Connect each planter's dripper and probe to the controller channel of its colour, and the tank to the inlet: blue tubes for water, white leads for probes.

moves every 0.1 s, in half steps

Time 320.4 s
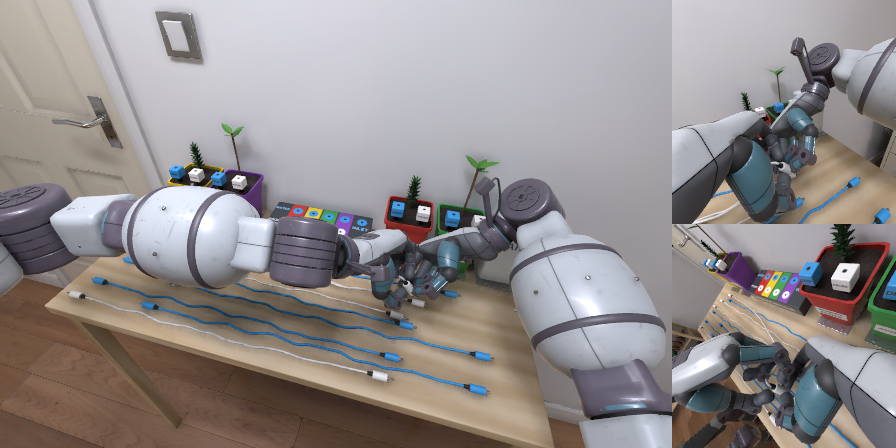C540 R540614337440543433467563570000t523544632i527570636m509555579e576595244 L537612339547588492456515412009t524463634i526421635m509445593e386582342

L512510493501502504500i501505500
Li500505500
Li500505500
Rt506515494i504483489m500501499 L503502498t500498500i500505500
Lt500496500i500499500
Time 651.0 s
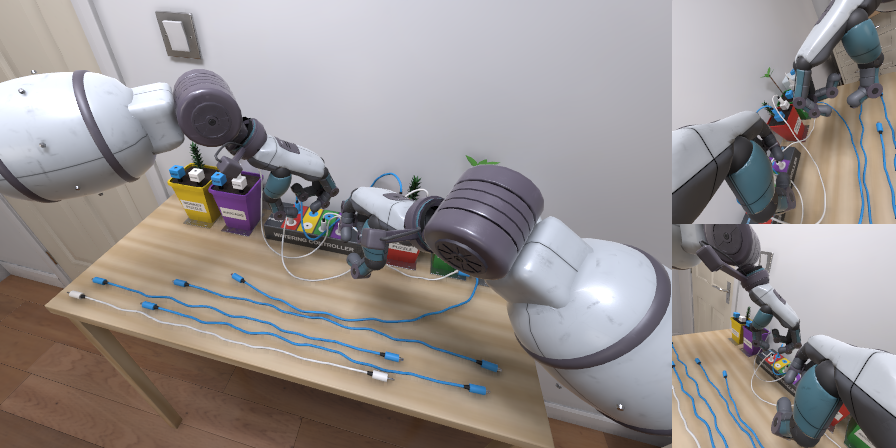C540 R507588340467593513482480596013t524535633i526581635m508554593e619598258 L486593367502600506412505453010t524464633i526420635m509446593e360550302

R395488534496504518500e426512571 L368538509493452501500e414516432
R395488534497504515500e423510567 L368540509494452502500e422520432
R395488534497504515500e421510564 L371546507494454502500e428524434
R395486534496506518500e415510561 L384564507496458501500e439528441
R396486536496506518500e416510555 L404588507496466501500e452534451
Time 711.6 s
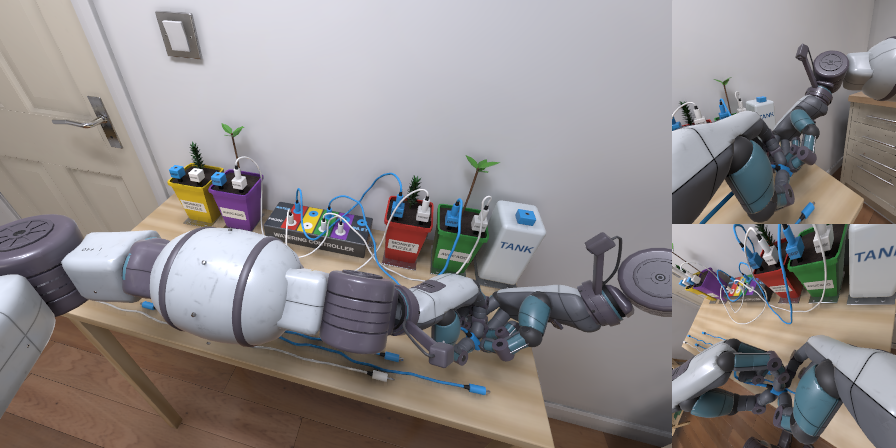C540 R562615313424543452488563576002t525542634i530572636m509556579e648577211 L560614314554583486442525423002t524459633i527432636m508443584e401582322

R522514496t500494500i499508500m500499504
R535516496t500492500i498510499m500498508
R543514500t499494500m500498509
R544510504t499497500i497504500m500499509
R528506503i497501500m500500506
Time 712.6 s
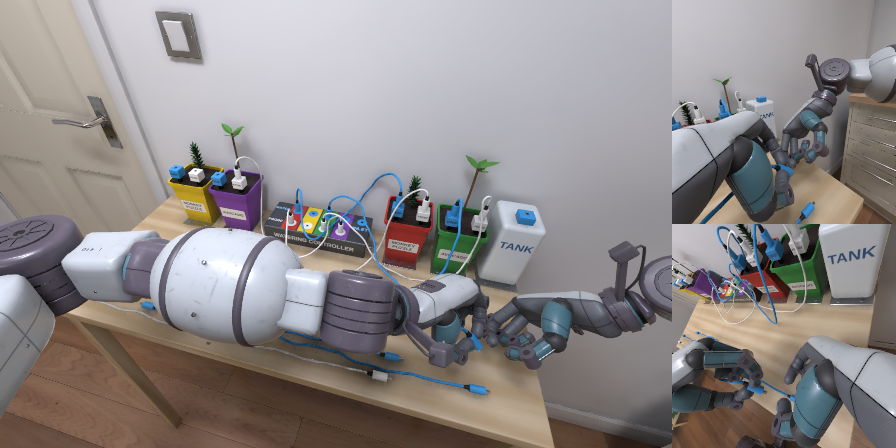C540 R572618313424543452488563576014t524534633i526582635m509555592e649578208 L560614314554583486441525423002t524459633i527432636m508443583e401582322

R505488496516494488500t500493500i499507500 L524478527510510510500e526446510
R509476493527490479500t501490502i499510500 L542458548518516516500e549414515
R513470487535484470500t499489505i498511505 L558446564522522521500e564394514
R516466485540482466500t497493505i498508506 L566438575524526524500e580384509
R516466485543480464500t497496504 L567436577525528526500e590386501
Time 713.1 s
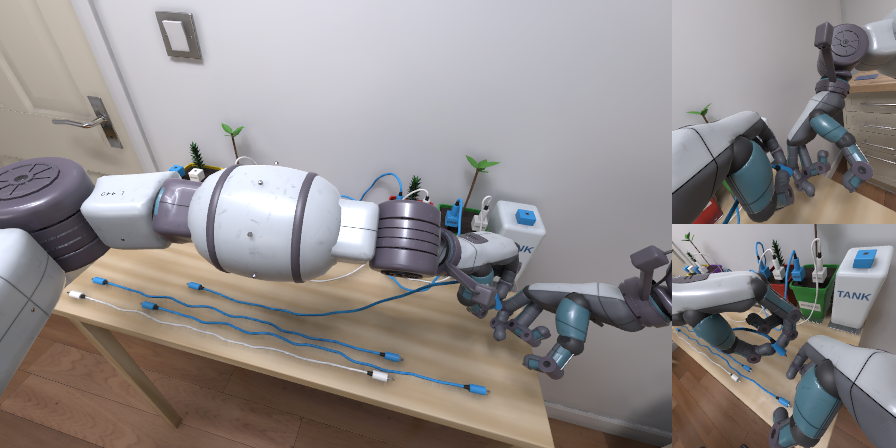C540 R576613311442571459490543590033t522522638i523596641m509554593e650574203 L572603329537592492425525439002t524459633i527432636m508443583e414561325

R515468483543480464500t498498503 L567438577527526528500
R513468485544480466500 L567438577528526526500
R512470483543482467500t500499501 L566442575528526526500m500501497
R515470483541482465500t502500500 L566440575528528526500
R514470482541482465500 L566442575527528525500
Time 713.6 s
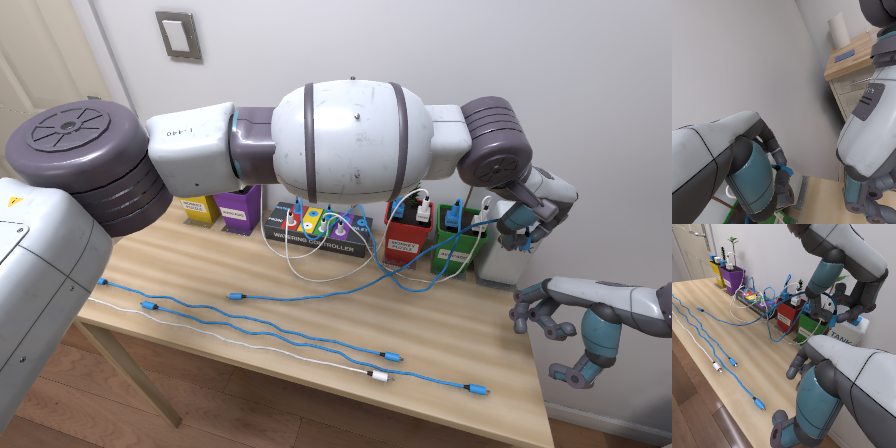C540 R581606308474595484482511598035t522520640i523596641m509554593e652570191 L588588349515599508408517465001t524459633i527432636m508443581e439543323

R514472482543480467500 L567444577527526525500e618474476
R512474480543480467500e504492436 L564462582526524523500m501501497e618482472
R515474481544482466500t500499500 L558488587522518518500
R514476482539484469500 L542514584514512512500
R510486487529486475500 L524534567
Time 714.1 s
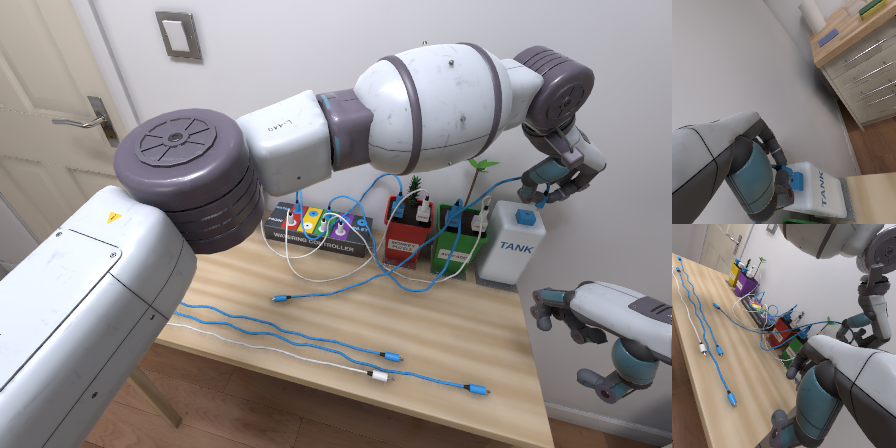C540 R585600304502598518466484593035t523520640i523596641m509554593e652568176 L602583370502598522402506483001t524459633i527432636m509444580e468543317

R505490494518490484500 L510530545
L502518522
hold
hold
hold
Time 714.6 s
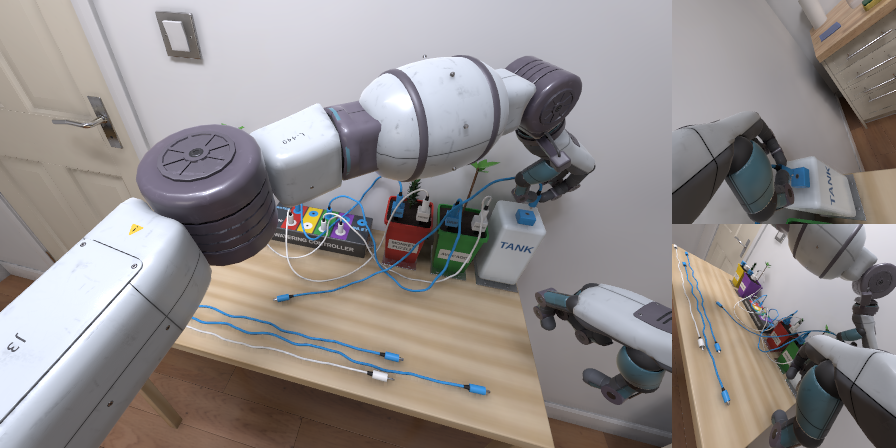C540 R586599304506597523462481591035t523520640i523596641m509554593e652568172 L603586374502597523402506482001t524459633i527432636m509444580e472546317

hold
L500510503499500498500
L501516504498500497500
L500520503496500498500
L501516502
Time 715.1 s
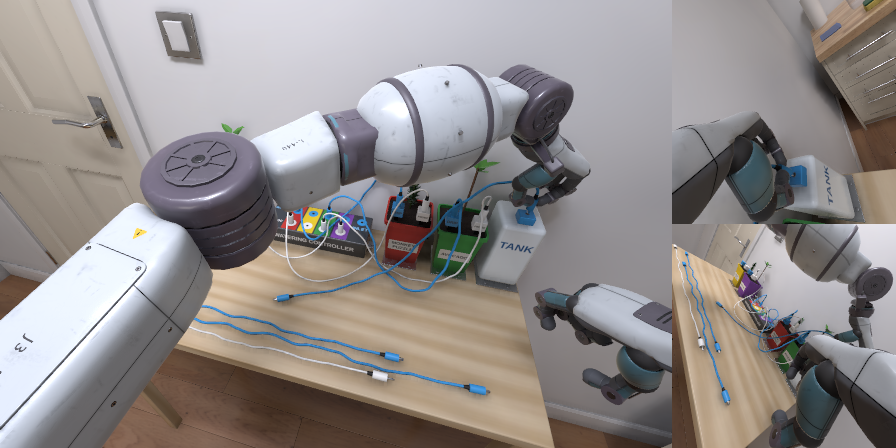C540 R586599304506597523462481591035t523520640i523596641m509554593e652568172 L603589374503598521402507482001t524459633i527432636m509444579e471549317

L500514500
L500516500e498500501
L501522502
L502526503
L501532504
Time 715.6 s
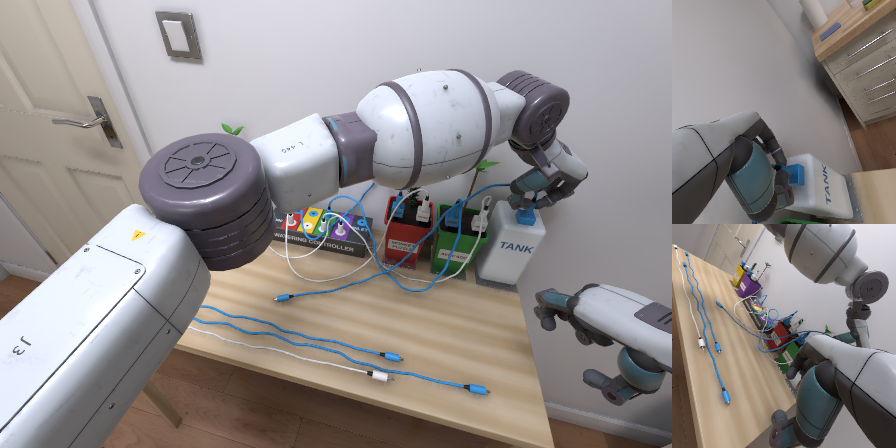C540 R586599304506597523462481591035t523520640i523596641m509554593e652568172 L603591374503598521402507482001t523459632i527432636m509444579e471549317

L501536504
L501540504
L501540507
hold
R504504505
hold
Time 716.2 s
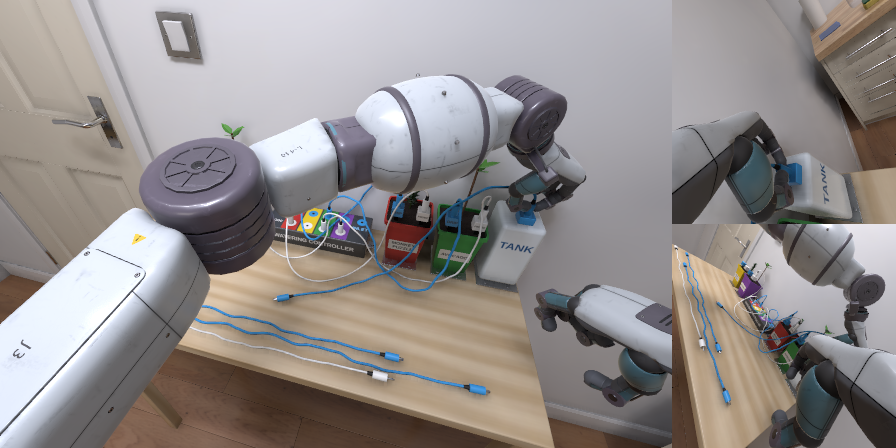C540 R586599303507597523462481591035t523520640i523596641m509554593e652568172 L603592374504598522402508482001t523459632i527432636m509444579e471550318

hold
L501522504
L501504502
L503498500
L501494502
hold
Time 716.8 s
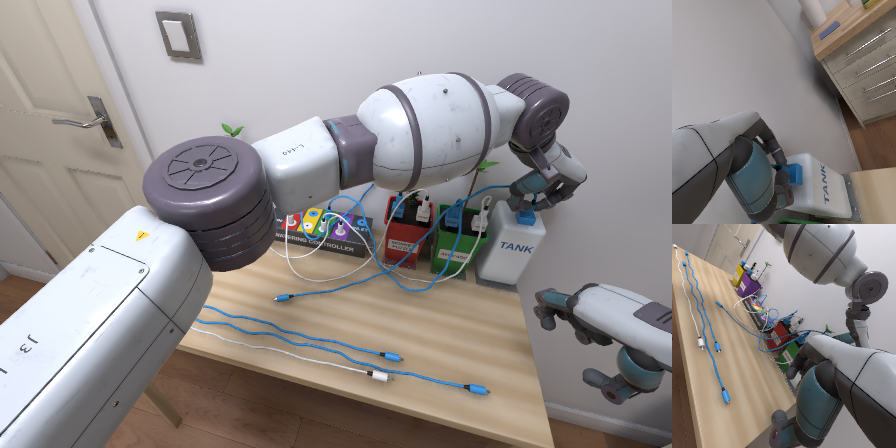C540 R586599304506597523462481591035t523520640i523596641m509554593e652568172 L603592374503598521402507482001t523460633i528432636m509444579e471550318

hold
hold
L500500500
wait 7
R492498503t501502496i501498497 Li505523484
R482494509499498498500t501506493i501495494 Lt503483492i503514490m500501503
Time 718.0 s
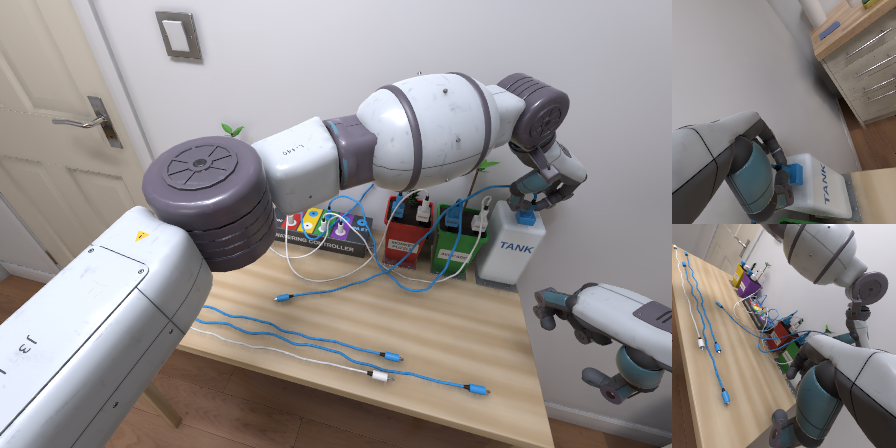C540 R585599304506597523462481591033t523521638i524595640m509554593e652568172 L603591374503598521402507482001t523460633i527432636m509444579e471550318

R473492514499496498500t501509494i502492495 Lt502495498i500499496m499500507
R466490519496496498500t501510497i502490497 L499496498t501503500i499489499m499501512
R465490517496496498500t500509499i501491499 L496472485t501504500i499487499m499501512
R464488518496494498500 L493444465t500505501i498488501m500502508
R464488515496494498500 L483422439t500503501i499496501m500500506
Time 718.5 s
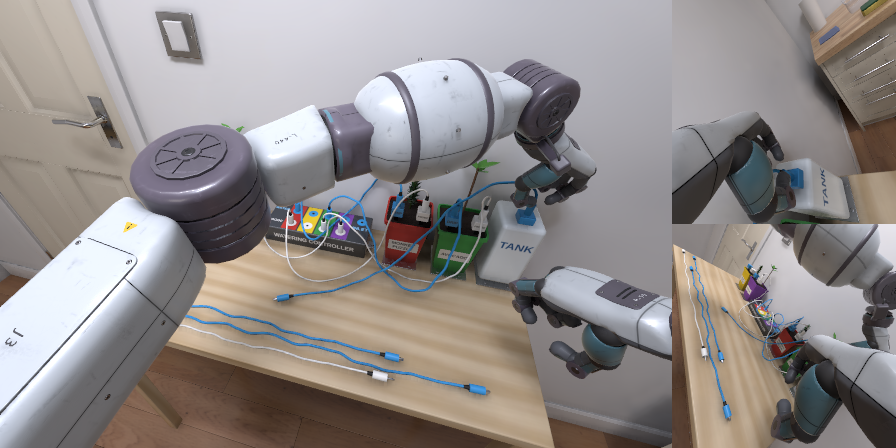C540 R577596309507598520458485589015t524533634i526583635m509554593e652568184 L602584370503598521402507482011t524463633i526419635m508446593e469547318

R462486517496494498500t501500500i500499500 L468414423500496500500t500501500m500500503e443434501
R462486517495496496500t501500500 L436440431499484498500i500502500m500499500e411430506
R464488518495496496500t500498499i500498499 L402472452495470496500t500499500e386440510
R462490519496496498500t500503498i501495498m500500498 L379508475492462496500m500500498e372460511
R462490519496494498500t500500499i500499500m499500500 L371528491492458496500e377472507
